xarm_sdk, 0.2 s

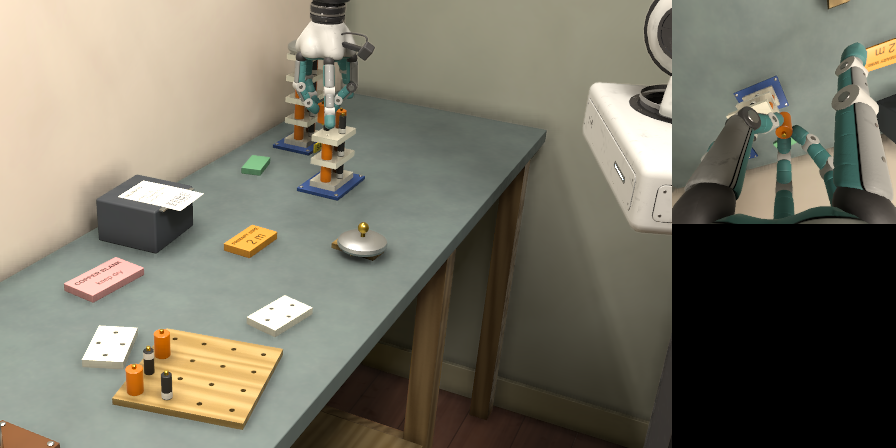R 551 -413 179, 0 1 -100, 99 -12 0, 15, tips 0 -15 146, 95 -31 143, 9 13 146, -9 13 146, -89 -29 145. Camera 437 1116 673, 5 -90 -43, -100 -8 5
arm.set_servo_cartesian([551.0, -412.6, 178.6, -179.8, -0.5, 83.2])
arm.set_gripper_position(80)
arm.move_thumb(0.0, -14.9, 146.0)
arm.move_index(95.2, -31.0, 143.0)
arm.move_middle(8.9, 12.7, 146.1)
arm.move_ring(-9.1, 12.9, 145.9)
arm.move_little(-89.3, -29.1, 144.9)

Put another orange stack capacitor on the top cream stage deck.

arm.set_servo_cartesian([544.4, -447.7, 168.2, -179.9, -0.2, 83.7])
arm.set_gripper_position(0)
arm.move_thumb(0.0, 2.0, 136.2)
arm.move_index(99.4, -32.8, 139.6)
arm.move_middle(0.0, -0.3, 137.1)
arm.move_ring(-0.2, -0.1, 136.9)
arm.move_little(-90.1, -29.1, 144.5)
